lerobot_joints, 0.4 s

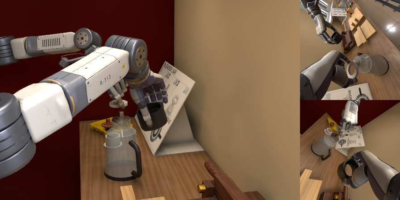R joints 112 82 -99 101 102 -55 -31, 555 -409 258, 29 -11 -95, 71 70 13, 63, tips 16 9 125, 21 87 125, 5 87 125, -12 80 122, -28 82 109. L joints 95 -3 -85 55 109 -58 -60, 617 -186 228, 35 -10 -93, 29 96 0, 35, tips 15 -12 124, 15 -79 125, 7 -45 63, -10 -42 56, -22 -42 51. Torso joints 622. Base. Camera 12 -1028 541, 63 72 -29, 75 -66 -2
{"right_j1.pos": 111.9, "right_j2.pos": 81.8, "right_j3.pos": -98.9, "right_j4.pos": 101.3, "right_j5.pos": 102.0, "right_j6.pos": -55.1, "right_j7.pos": -30.6, "right_grip.pos": 65, "right_thumb_x.pos": 16.1, "right_thumb_y.pos": 9.4, "right_thumb_z.pos": 124.6, "right_index_x.pos": 21.1, "right_index_y.pos": 87.0, "right_index_z.pos": 125.5, "right_middle_x.pos": 4.5, "right_middle_y.pos": 87.4, "right_middle_z.pos": 125.4, "right_ring_x.pos": -12.4, "right_ring_y.pos": 79.7, "right_ring_z.pos": 121.9, "right_little_x.pos": -27.7, "right_little_y.pos": 81.8, "right_little_z.pos": 109.2, "left_j1.pos": 95.4, "left_j2.pos": -2.5, "left_j3.pos": -85.1, "left_j4.pos": 55.4, "left_j5.pos": 109.1, "left_j6.pos": -58.3, "left_j7.pos": -59.8, "left_grip.pos": 37, "left_thumb_x.pos": 14.7, "left_thumb_y.pos": -12.0, "left_thumb_z.pos": 124.3, "left_index_x.pos": 15.1, "left_index_y.pos": -79.4, "left_index_z.pos": 125.4, "left_middle_x.pos": 6.6, "left_middle_y.pos": -45.0, "left_middle_z.pos": 63.0, "left_ring_x.pos": -10.4, "left_ring_y.pos": -42.1, "left_ring_z.pos": 56.1, "left_little_x.pos": -21.9, "left_little_y.pos": -41.8, "left_little_z.pos": 50.7, "t1.pos": 622.4, "forward.pos": 0.0, "left.pos": 0.0, "turn_left.pos": 0.0}

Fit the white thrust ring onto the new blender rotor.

{"right_j1.pos": 111.9, "right_j2.pos": 81.8, "right_j3.pos": -98.9, "right_j4.pos": 101.3, "right_j5.pos": 102.0, "right_j6.pos": -55.1, "right_j7.pos": -30.6, "right_grip.pos": 50, "right_thumb_x.pos": 17.3, "right_thumb_y.pos": 51.5, "right_thumb_z.pos": 114.5, "right_index_x.pos": 19.5, "right_index_y.pos": 62.0, "right_index_z.pos": 122.5, "right_middle_x.pos": 6.0, "right_middle_y.pos": 71.3, "right_middle_z.pos": 122.5, "right_ring_x.pos": -12.1, "right_ring_y.pos": 76.5, "right_ring_z.pos": 121.6, "right_little_x.pos": -27.7, "right_little_y.pos": 81.8, "right_little_z.pos": 109.2, "left_j1.pos": 94.9, "left_j2.pos": -6.0, "left_j3.pos": -84.1, "left_j4.pos": 53.7, "left_j5.pos": 108.7, "left_j6.pos": -58.4, "left_j7.pos": -60.6, "left_grip.pos": 21, "left_thumb_x.pos": 16.0, "left_thumb_y.pos": -24.1, "left_thumb_z.pos": 123.2, "left_index_x.pos": 16.1, "left_index_y.pos": -67.1, "left_index_z.pos": 124.0, "left_middle_x.pos": 6.6, "left_middle_y.pos": -45.1, "left_middle_z.pos": 63.1, "left_ring_x.pos": -10.6, "left_ring_y.pos": -42.4, "left_ring_z.pos": 56.0, "left_little_x.pos": -21.4, "left_little_y.pos": -41.8, "left_little_z.pos": 50.5, "t1.pos": 622.4, "forward.pos": 0.0, "left.pos": 0.1, "turn_left.pos": 0.0}
